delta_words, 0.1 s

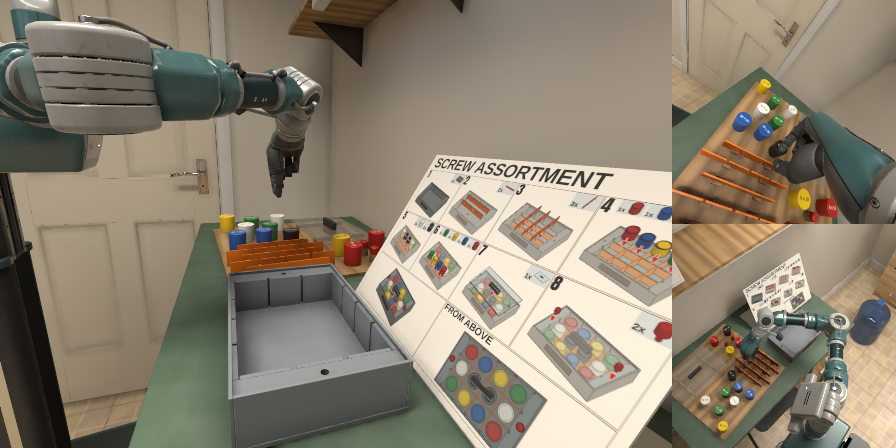R -129 106 719, -3 100 4, -35 -5 94, 4, tips 15 33 125, 16 60 126, 6 44 75, -10 40 67, -22 39 60. Base. Camera 1162, 1 25 97, 100 -3 0

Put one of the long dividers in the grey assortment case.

R down 55 near 1 tipaway 0t500500499i500500500m500500500r500499500l500500500 B500500500
